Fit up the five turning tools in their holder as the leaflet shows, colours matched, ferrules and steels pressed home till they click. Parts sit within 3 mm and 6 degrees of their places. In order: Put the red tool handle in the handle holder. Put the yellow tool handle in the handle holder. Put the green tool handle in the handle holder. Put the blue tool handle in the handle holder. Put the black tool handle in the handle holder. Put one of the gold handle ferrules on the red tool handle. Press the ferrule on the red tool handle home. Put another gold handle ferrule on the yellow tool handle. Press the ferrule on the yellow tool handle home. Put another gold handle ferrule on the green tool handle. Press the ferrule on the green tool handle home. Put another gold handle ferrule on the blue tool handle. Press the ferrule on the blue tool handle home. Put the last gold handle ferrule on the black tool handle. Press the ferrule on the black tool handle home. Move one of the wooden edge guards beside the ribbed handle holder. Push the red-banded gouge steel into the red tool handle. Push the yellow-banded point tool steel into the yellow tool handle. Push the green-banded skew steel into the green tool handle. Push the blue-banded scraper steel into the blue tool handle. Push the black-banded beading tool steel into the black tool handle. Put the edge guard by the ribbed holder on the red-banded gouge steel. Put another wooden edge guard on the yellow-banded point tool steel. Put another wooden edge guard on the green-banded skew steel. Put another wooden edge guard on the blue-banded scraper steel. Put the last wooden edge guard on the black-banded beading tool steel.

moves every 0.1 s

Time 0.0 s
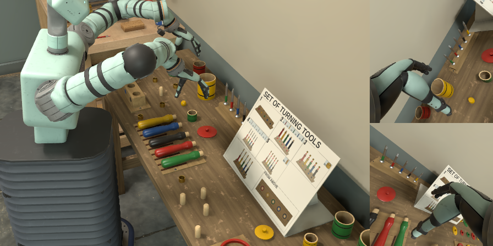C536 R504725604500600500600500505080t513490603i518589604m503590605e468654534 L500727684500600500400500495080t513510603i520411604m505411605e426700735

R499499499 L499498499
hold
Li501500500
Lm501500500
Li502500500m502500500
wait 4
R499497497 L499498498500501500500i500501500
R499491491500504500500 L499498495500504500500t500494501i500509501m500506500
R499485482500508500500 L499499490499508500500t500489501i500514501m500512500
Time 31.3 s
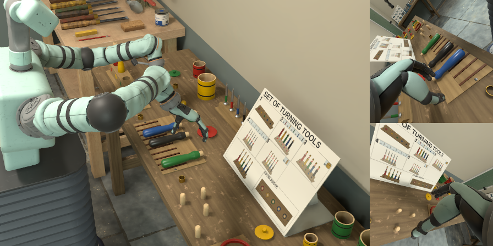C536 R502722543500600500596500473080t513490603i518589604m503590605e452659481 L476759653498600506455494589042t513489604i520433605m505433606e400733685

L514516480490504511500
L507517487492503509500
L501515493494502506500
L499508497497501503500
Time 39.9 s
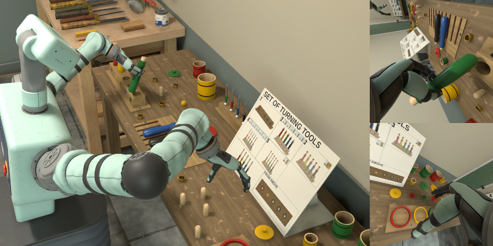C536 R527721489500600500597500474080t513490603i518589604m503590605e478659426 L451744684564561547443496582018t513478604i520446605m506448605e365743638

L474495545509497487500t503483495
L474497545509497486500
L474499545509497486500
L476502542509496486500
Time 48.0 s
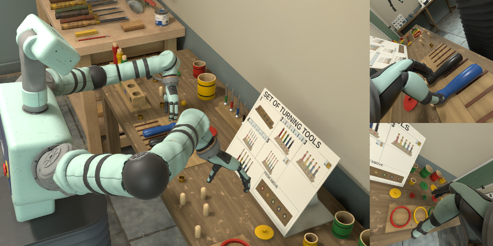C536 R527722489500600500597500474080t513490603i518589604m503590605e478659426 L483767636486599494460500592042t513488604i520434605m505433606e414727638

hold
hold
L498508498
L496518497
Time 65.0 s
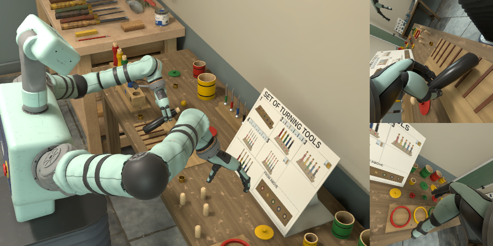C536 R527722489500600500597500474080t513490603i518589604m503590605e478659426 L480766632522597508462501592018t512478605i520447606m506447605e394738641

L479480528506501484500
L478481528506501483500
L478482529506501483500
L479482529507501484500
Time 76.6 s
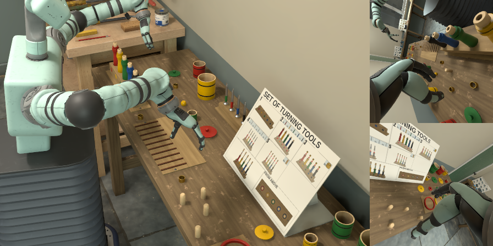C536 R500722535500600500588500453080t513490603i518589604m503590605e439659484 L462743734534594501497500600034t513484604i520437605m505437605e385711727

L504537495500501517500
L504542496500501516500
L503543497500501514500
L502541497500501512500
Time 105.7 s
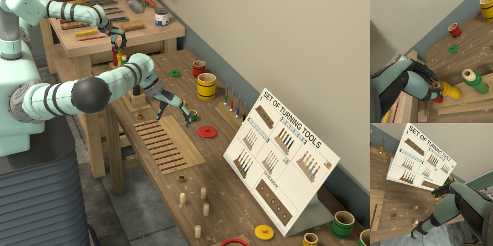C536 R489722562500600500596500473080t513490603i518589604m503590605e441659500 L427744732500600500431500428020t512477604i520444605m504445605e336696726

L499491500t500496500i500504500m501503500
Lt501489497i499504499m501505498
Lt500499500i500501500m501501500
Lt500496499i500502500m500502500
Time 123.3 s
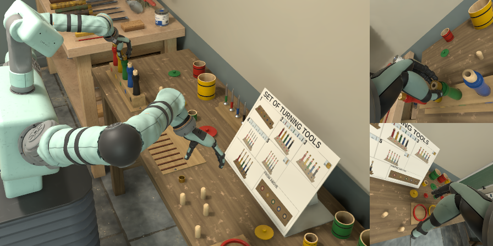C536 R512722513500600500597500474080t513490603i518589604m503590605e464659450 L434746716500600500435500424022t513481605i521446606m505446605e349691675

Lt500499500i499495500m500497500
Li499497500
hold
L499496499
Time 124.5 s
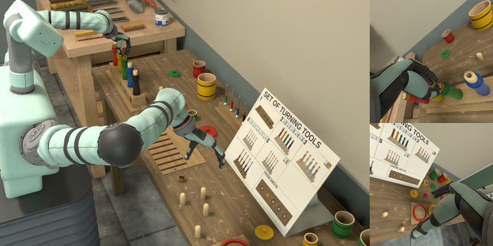C536 R512722513500600500597500474080t513490603i518589604m503590605e464659450 L434743716500600500435500424012t513473604i519449605m505447604e348689674

L499503499t500491498i500505499m500505499
L498504499t500494498
L499507499i500504499
L499510500t500496499i499503499
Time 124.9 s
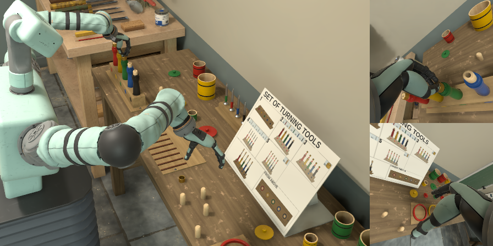C536 R512722512500600500597500474080t513490603i518589604m503590605e464659450 L434743716500600501435501424001t514465602i520453604m505451603e348690674

L499511500t499508502i500495501m500497502
L498512500t499511504i501493502m500495504
L498513500t499513504i501493502m500494504
Lt499515504
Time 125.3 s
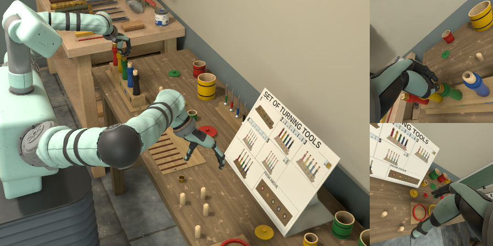C536 R512722512500600500597500474080t513490603i518589604m503590605e464659450 L434743715501600501435502424002t514465602i520447605m505452603e349690674

L500501503500500500500t499516504i500501500m500493504
Lt499518505m500492505
Lt499515503m500492504
L497503499m500500499
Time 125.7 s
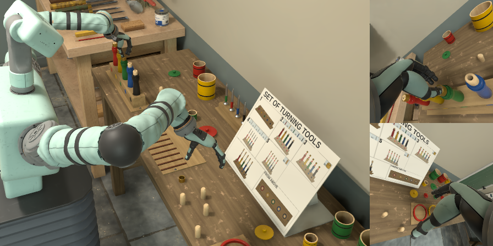C536 R512722513500600500597500474080t513490603i518589604m503590605e464659450 L435743716501600501435502424017t513476605i520448606m505445607e349690674

Lm500503498
Lt499507501m500504498
L497506499499500500500
R499499500 L495509498t499507501
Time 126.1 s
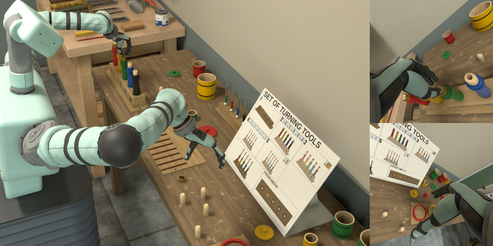C536 R512722512500600500597500474080t513490603i518589604m503590605e464659450 L434743716501600501435501424014t513475605i520448605m505448605e348690674

L495507498499500501500t499507501
L496505500i500499500m500499500
L498503501t499517501i500494500m500494500
Lt499521500i500491500m500491500
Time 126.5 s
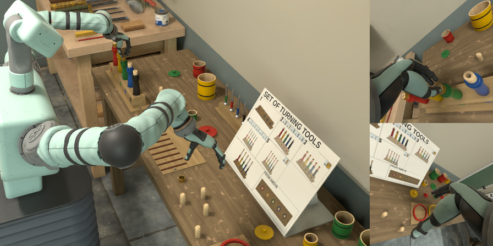C536 R512722512500600500597500474080t513490603i518589604m503590605e464659450 L434743716500600500435500424013t514473605i520447605m505447605e348689674

Lt498522500
Lt498522500
Lt497522500
Lt497522500
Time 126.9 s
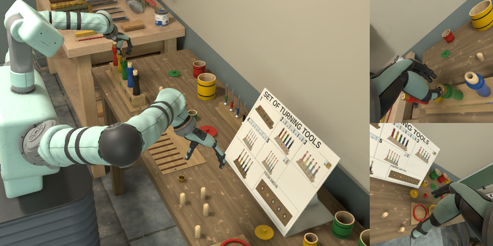C536 R512722513500600500597500474080t513490603i518589604m503590605e464659450 L434743716500600500435500424025t514477603i520439606m505439605e348689674

L496504497t497523500
L496508497t497523501
L496510497
L497513497t498526501i500502500m500501500
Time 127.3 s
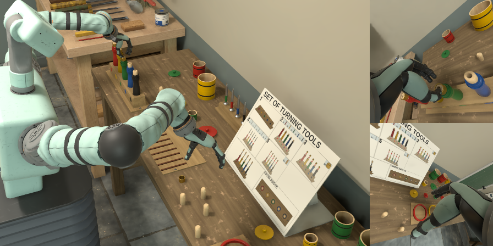C536 R512722512500600500597500474080t513490603i518589604m503590605e464659450 L434744716501600500435501424025t513477602i520439606m505439605e348689674

L497513498t499511503i500506500m500505500
Lt500513503
Lt500513503i500506500m500505500
L497513500t500514503i500506500m500505500
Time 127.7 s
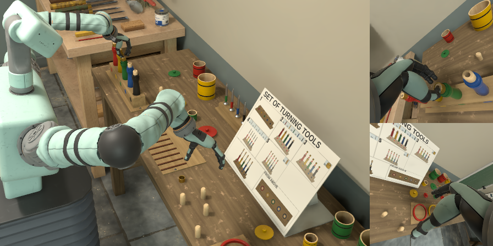C536 R512722512500600500597500474080t513490603i518589604m503590605e464659450 L433744715500600500435500424017t513474601i520445606m505444605e348690674

Li500506500m500505500
Li500506500m500505500
Li500506500m500506500
Li500506500m500505500
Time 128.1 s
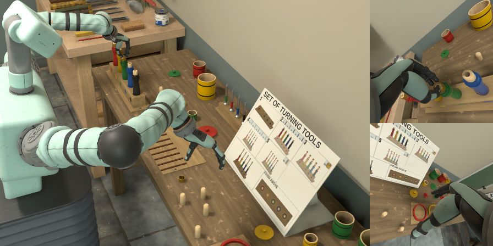C536 R512722512500600500597500474080t513490603i518589604m503590605e464659450 L433744715500600500435500424011t513474601i520452606m505449606e348690674

Li500505500m500506500
Li499501499m500506499
Lm500506500
Lt500504503i499506498m500502499
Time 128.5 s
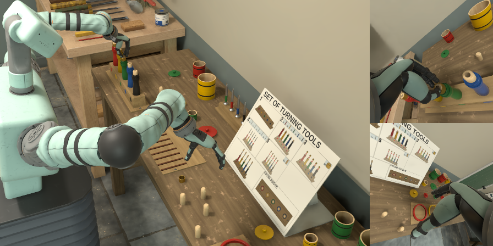C536 R512722512500600500597500474080t513490603i518589604m503590605e464659450 L434744716500600500435500424008t513475601i520453606m505454606e349690674

Lt500501502i499507498m500502497
Lm500502497
hold
L498513501
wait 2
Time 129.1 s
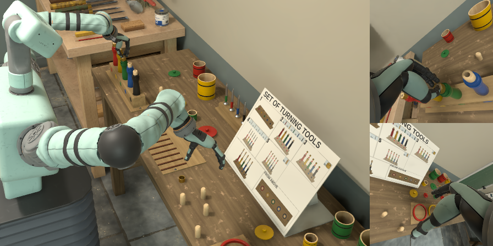C536 R512722512500600500597500474080t513490603i518589604m503590605e464659450 L434744715500600500435500424007t513473602i521454606m506453605e349690674

L499501502500500500500
hold
Lt500499501i498507498m500505499
Lt500498500i499507498
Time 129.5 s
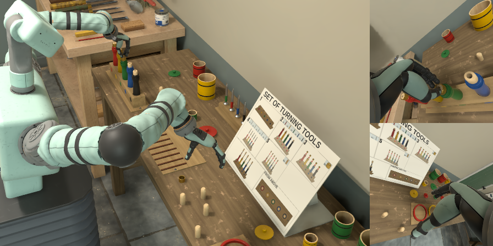C536 R512722513500600500597500474080t513490603i518589604m503590605e464659450 L434743716500600499435500424006t513475603i520456606m506456604e348690674

L498502499
L499498499500500500500
hold
Lt500497500m499504499
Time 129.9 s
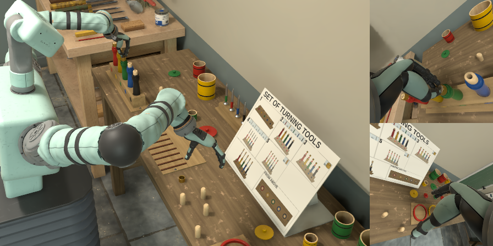C536 R512722513500600500597500474080t513490603i518589604m503590605e464659450 L434743716500600499435500424002t513474603i520461604m506457605e348690674

Li498504499
Lt500497500
L499498499t500496500i499504499m500504498
Lt501496499i499504498m500505497
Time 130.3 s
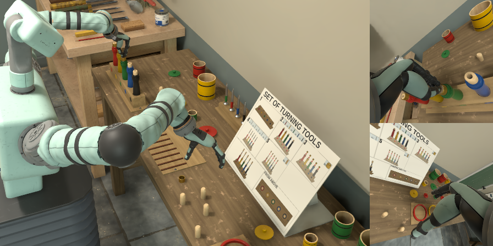C536 R512722513500600500597500474080t513490603i518589604m503590605e464659450 L434743716500600499435500424000t513471603i519463604m505458605e348689674

Lt501496498
Lt501496498
Li499503499m499504498
hold
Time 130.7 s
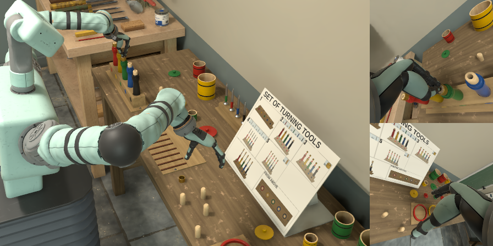C536 R512722513500600500597500474080t513490603i518589604m503590605e464659450 L434743716500600499435500424000t513470602i520464604m505459604e348689674

Lt501498500i499500500m499502499
Lt500503501i500492502m500493501
Lt500508502i502482503m501486501
Lt500509502i501483502m501484501
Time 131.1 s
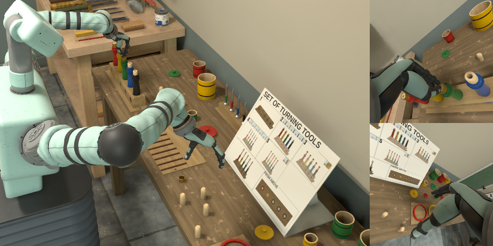C536 R512722513500600500597500474080t513490603i518589604m503590605e464659450 L434743716500600500435500424008t513474603i520455606m505451605e348689674

Li500481500m500488501
Li501484499
Lt500501500i499489497
Li500497499m500499500
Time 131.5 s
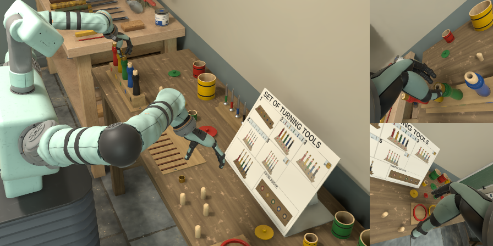C536 R512722513500600500597500474080t513490603i518589604m503590605e464659450 L434743716500600499435500424026t513479604i521438605m505443605e348690674

L498504498i499503500
L497514498501501500500i500505501
L497512498i500504501
L497500497i500500501m500501500
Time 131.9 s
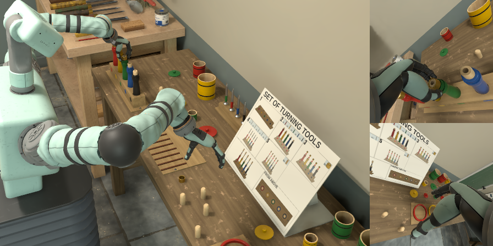C536 R512722513500600500597500474080t513490603i518589604m503590605e464659450 L433747716500600500435500424024t513479604i520442605m505442605e348691674

L498494497t500496500i500503500m500505500
L498495498i500505500
Lt500496500i500506500m500505500
Lt500501500i500501500m500501500
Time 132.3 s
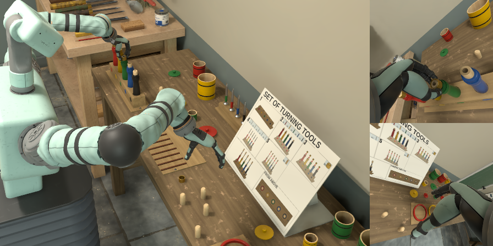C536 R512722513500600500597500474080t513490603i518589604m503590605e464659450 L433746715500600500435500424018t513477604i520445606m505447606e347689674

L500500500t501488496i499505498m500506497
L500502499t502476491i498510496m500511495
L499504499t503472488i498513495m499513494
L498506499t503477491i498512496m499510495
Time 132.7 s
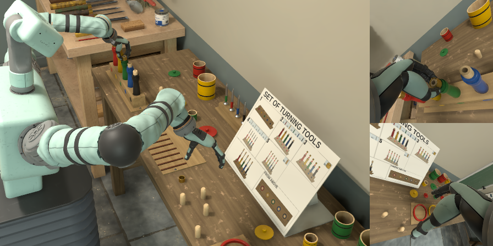C536 R512722513500600500597500474080t513490603i518589604m503590605e464659450 L433747716500600500435501424013t513473603i520445605m505449604e348690674

L499507499t503476489i498514495m499511495
L499509499t504475489i498515495
L499511500500500501500t503476490m500509496
L499512500t503477490i498513496
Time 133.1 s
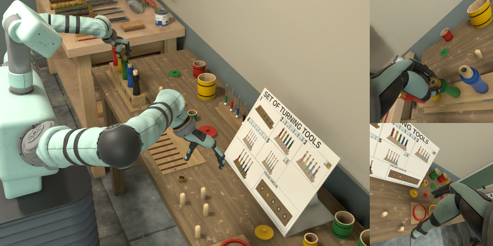C536 R512722512500600500597500474080t513490603i518589604m503590605e464659450 L433747715501600502435502424012t512472603i520445605m504450603e348691674

L499513500t503478491
Lt503479492i498511497m501508497
Lt503480492i499511497m501507497
hold
Lt503481492
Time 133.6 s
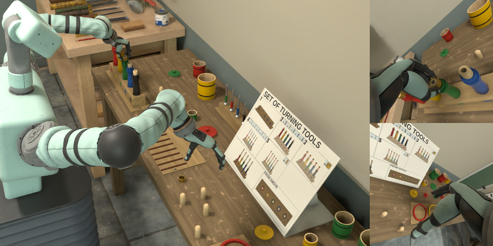C536 R512722512500600500597500474080t513490603i518589604m503590605e464659450 L433747715501600502435502424012t512473603i520445604m505451603e348691674

L498513500498500502500
L498514500497500502500
L498516500497500502500t503479492
L497517500
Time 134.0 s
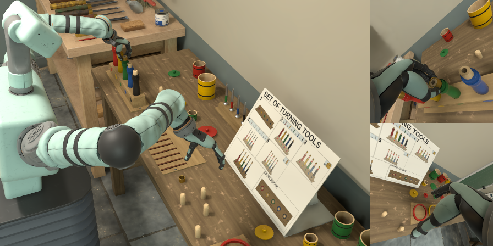C536 R512722512500600500597500474080t513490603i518589604m503590605e464659450 L433748715501600501435502424012t512473603i520446604m505451603e348692675

L497518499t504478491i498511497m500507497
hold
Lt504477490m500508497
L498517500t504476490i498512497
Lt504475489i498513497m499509497
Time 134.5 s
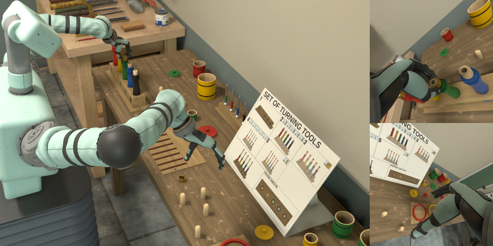C536 R512722512500600500597500474080t513490603i518589604m503590605e464659450 L433748715501600501435502424012t512473603i521446604m505451602e348692675

L498512500497501503500t503479492i498510498m499506498
L498504499496501504500t503483494i498508499m499505499
L498499500t503486495i498508499m500504499
L499496500t502488496i498507499m500503499
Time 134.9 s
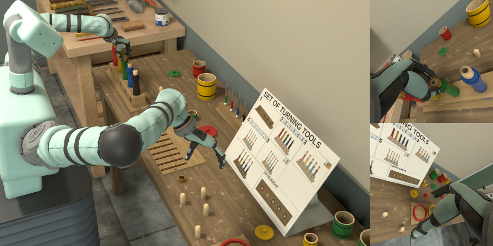C536 R512722513500600500597500474080t513490603i518589604m503590605e464659450 L433747716498600498435497424012t512473603i520445605m505450604e349691675

L498496499t501494498i499503499m500502499
Lt499500500i500501499m500501499
Lt499501500i501500499m500500499
Lt500501500i501499500m500499500
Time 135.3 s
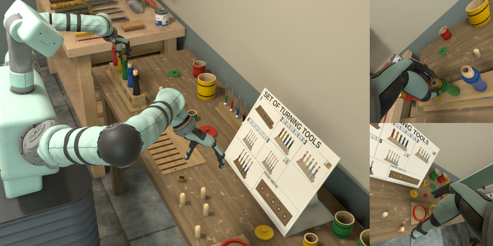C536 R512721513500600500597500474080t513490603i518589604m503590605e464659450 L433746715498600498435497424016t512475604i521444604m504449603e348690674

L500498499t500501500i500498500m500498500
Lt500502500i500496500m500497500
Lt500506500i499494500m500492500
Lm501493501
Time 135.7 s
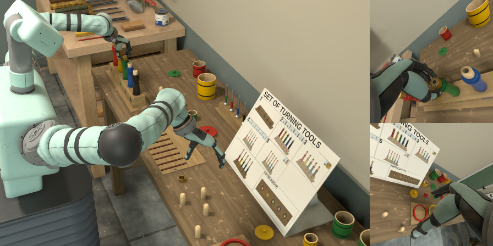C536 R512722513500600500597500474080t513490603i518589604m503590605e464659450 L433746716498600498435497424024t512478604i521439605m504444604e349691674

Lt501505501i499498501m501494502
Li500501501
L499501499m500498501
L499505499
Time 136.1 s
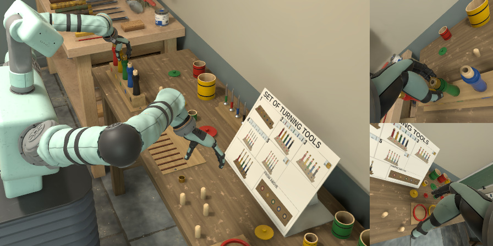C536 R512722513500600500597500474080t513490603i518589604m503590605e464659450 L433747716498600498435497424030t513482605i520439606m505440605e349691675

L499506499
L499505499
L499503499
hold
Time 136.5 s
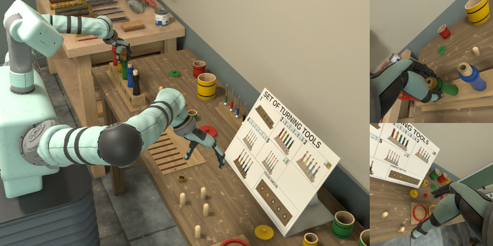C536 R512722513500600500597500474080t513490603i518589604m503590605e464659450 L433750715498600498435497424030t513482605i520439606m505439605e349692675

hold
Lt500496500i500501500m500504500
Lt500494500m500505500
Lm500505500
Lt500495500m500499500
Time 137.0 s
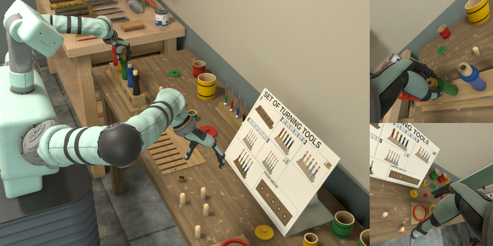C536 R512722513500600500597500474080t513490603i518589604m503590605e464659450 L433750716498600498435497424024t513478605i520440606m505442606e349692675

Lt500498499i500502499m500502499
Lt500494498i499505499m500505498
Lt501490497i499507499m500508498
Lt501493498i499504499m500506498
hold
Lt500493498
Li500502500
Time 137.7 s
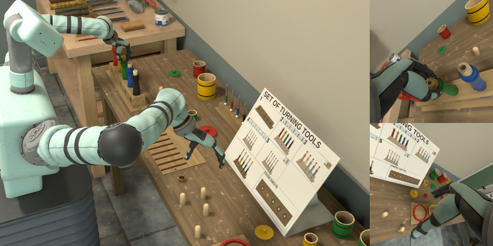C536 R512722513500600500597500474080t513490603i518589604m503590605e464659450 L433750716498600498435497424022t513477604i520443605m505442605e349692675

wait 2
Lt500495499i500501500m500504499
Lt500499500m500501500
L499497499t500499500i500500499m500501500
L499488499502499499500t500499500i500501500
L499480499503499498500t500499500i500501500
L499482498i500501500
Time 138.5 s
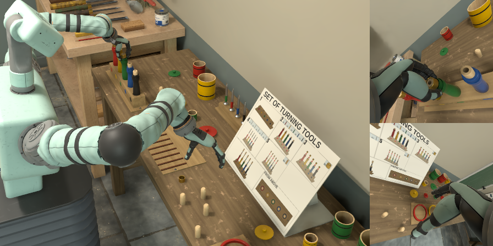C536 R512722513500600500597500474080t513490603i518589604m503590605e464659450 L433746716499600500435500424023t513478604i520442605m505442606e348689674

L499487499t500496499m500503499
L500492500t501489497i499504499m500506498
Lt501486496i499506499m500507497
L499499499t501487497m500506498
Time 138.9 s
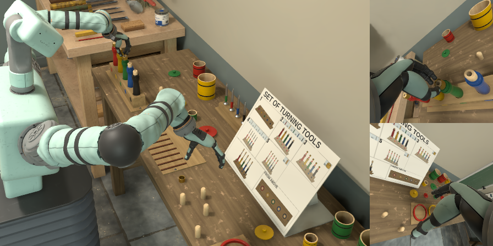C536 R512722513500600500597500474080t513490603i518589604m503590605e464659450 L433743716500600500435500424011t513470602i520445604m505448604e348688674

L499500499t499503502i500502501m500501501
L499501499t499508503i501497501m500497502
L499503498t500496499i500504499m500503500
L499505498t501490496i499505498m500505498
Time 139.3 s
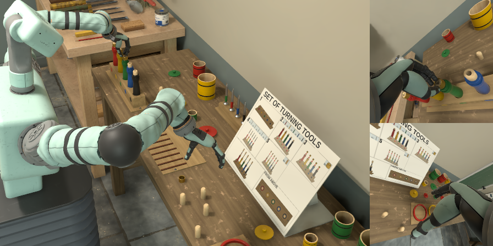C536 R512722513500600500597500474080t513490603i518589604m503590605e464659450 L433743716500600501435500424009t513470603i520448604m505449604e348688674

L499507499t501494498i500503500m500503500
L499510500t500507502i501499501m500496502
L499512500t500509503i501499502
L499513499t500510503i501498502
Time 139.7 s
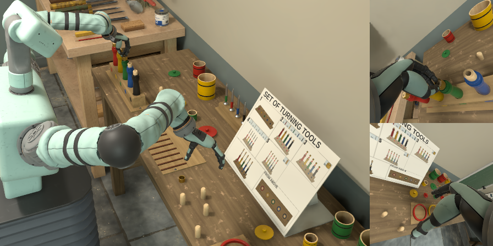C536 R512722512500600500597500474080t513490603i518589604m503590605e464659450 L433743716501600501435502424003t513467603i519450604m505453603e348689674

L499514499t500510503m500494503
Lt500510502i501496502m500494503
L498515500t500501500m501493503
Lt500497499i501495502
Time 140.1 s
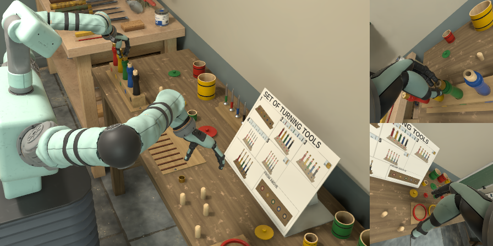C536 R512722512500600500597500474080t513490603i518589604m503590605e464659451 L433743716501600502435502424014t513477605i520450604m505451604e348689674

Lm501492504
Li502495502
Lm500492504
L499516500497500503500i502495502m500491504
L499517500i501495502
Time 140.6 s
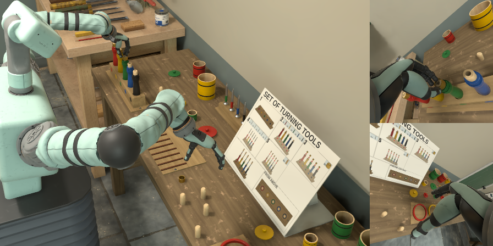C536 R512722512500600500597500474080t513490603i518589604m503590605e464659450 L433743716501600501435502424012t513474605i520449605m505450604e348690674

L499518500m500491504
L498519500
hold
L499519501497501503500m500491505
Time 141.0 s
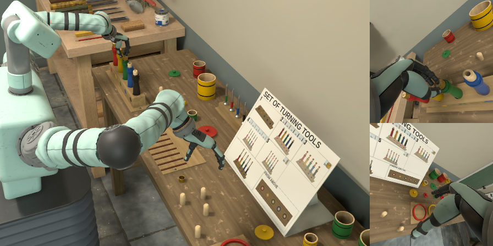C536 R512722511500600501597500474080t513490603i518589604m503590605e464659450 L433743715501600502436502424013t513474605i520448605m505449604e348690674

L499519501i502496502
hold
L498516500m501490505
L499510500
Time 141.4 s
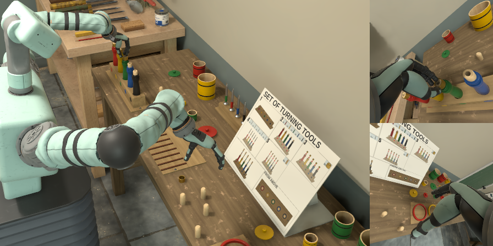C536 R512722512500600501597500474080t513490603i518589604m503590605e464659451 L433743715501600501435501424012t513474604i520448606m505449605e348690674

L500505500497500503500
L500501500m500491504
L500498499i501497500
L500497499
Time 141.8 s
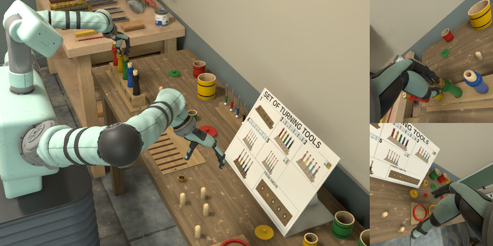C536 R512722513500600500597500474080t513490603i518589604m503590605e464659450 L433742715498600499435498424016t513474604i521445607m506445607e348689674

L500498499i499501499m500494502
L502499500i499503499m500496501
L503499501i499503499m500499500
Lm500505497
